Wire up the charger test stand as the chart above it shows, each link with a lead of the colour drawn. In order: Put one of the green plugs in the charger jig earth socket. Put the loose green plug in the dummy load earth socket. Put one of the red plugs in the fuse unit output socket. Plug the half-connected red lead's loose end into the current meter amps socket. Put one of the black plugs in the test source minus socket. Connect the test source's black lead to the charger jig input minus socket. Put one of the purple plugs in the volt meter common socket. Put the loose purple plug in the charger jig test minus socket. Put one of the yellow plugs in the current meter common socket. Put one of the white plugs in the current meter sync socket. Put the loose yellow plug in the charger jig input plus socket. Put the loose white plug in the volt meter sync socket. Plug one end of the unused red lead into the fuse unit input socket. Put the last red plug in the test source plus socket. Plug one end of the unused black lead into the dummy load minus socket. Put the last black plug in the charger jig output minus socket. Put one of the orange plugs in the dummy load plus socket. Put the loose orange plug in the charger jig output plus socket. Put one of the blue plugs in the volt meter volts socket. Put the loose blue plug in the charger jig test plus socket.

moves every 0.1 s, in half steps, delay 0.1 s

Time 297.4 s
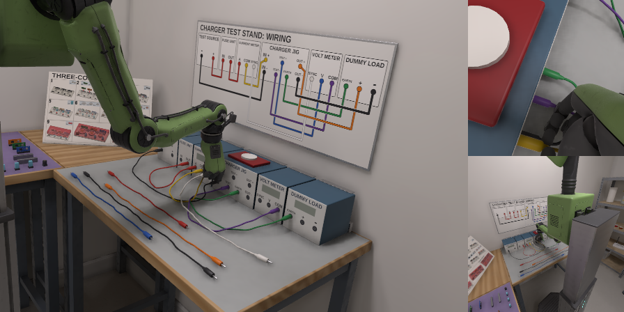C518 R494618562475577559540564434000t515538606i522554609m506545563r490543556e448569494

R517494516
hold
R505498507
R498498500
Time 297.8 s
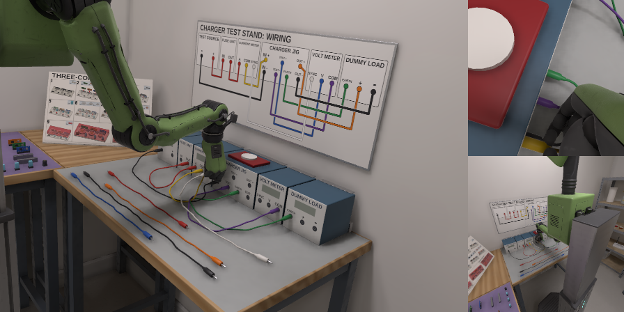C518 R494618562475577559540564434000t513538606i519554609m506545563r490543556e448569494

R498500500
hold
R500498502500500500500
hold
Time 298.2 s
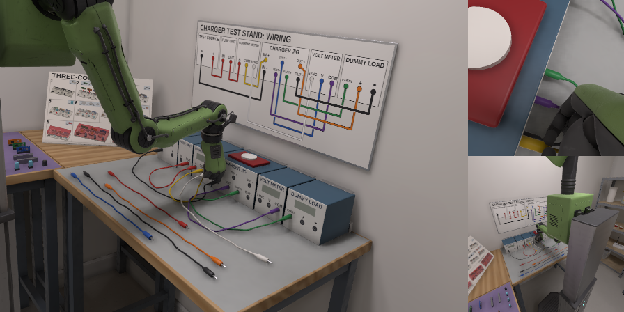C518 R494618562476576560541564435000t515538606i519553608m506545563r490543556e447570493

hold
Rt503504497i501495496m500500502r500500502
Rt503498500i500503499m500498507r500499505
Rt502494502i499508500m500497508r500500507
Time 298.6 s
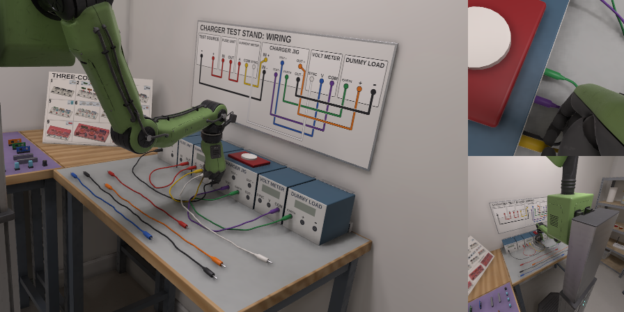C518 R494618562476576560541564435000t515537605i519554608m506545565r490542558e447570493

Ri499509500m500499508r500499506
Rt503494502r500499505
Rt501498500m500501503r500498503
Rt500500499m500500502
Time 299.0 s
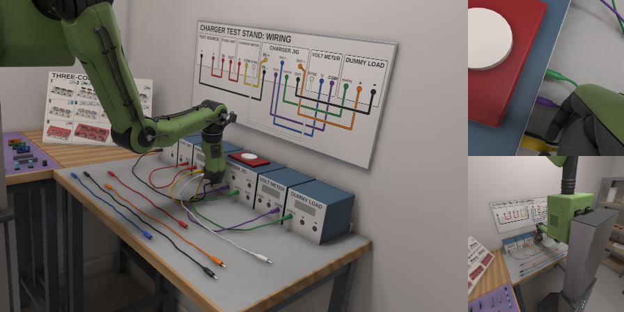C518 R494618562476576560541564435007t518531607i518563608m506544573r490541565e447569494

R499496496
R501476476498502500500i500499500
R506458450492504498500
R523466421484512499500
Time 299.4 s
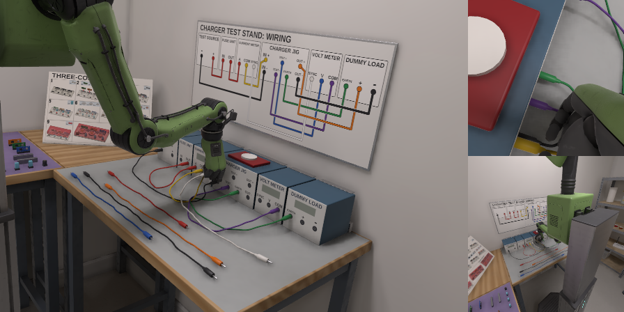C518 R495613558477578558540562433006t517532607i518562608m506543574r490540566e447571491

R540488404476520499500
R556510395471526500500
R566522399469528500500
R572524400467530499500
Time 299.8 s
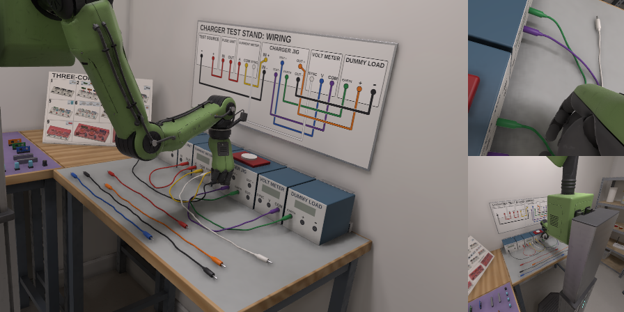C518 R505614537486588546528548417006t517532607i518562608m506543574r490540566e455570482

R576520401469530500500
R576516399470530498500
R576512397470530498500
R576506397471532500500
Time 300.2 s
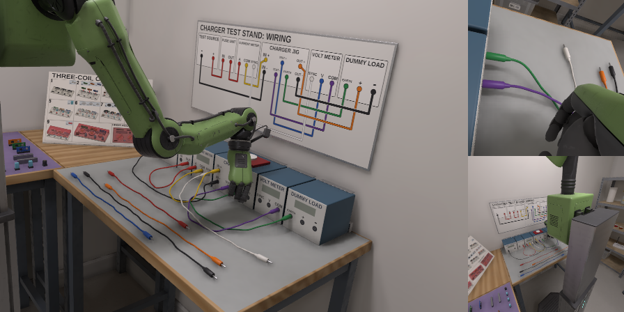C518 R521618516495596528509528405006t517532607i518562608m506543574r490540566e467566477

R576500397471534502500
R567498395471538504500
R555498393471542504500
R533502401473548505500
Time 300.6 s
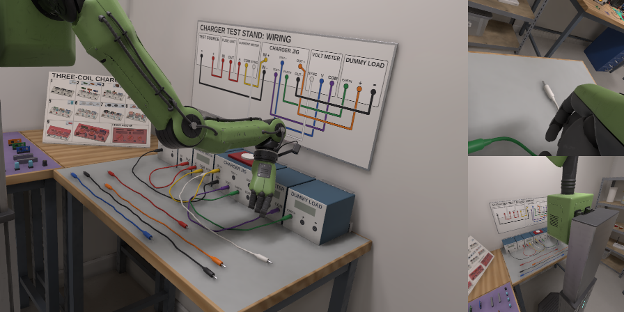C518 R535619495497600509482508402006t517532607i518562608m506543574r490540566e480557476

R510506410473550503500
R484512427471550500500
R467518440472550498500
R458522459472544496500
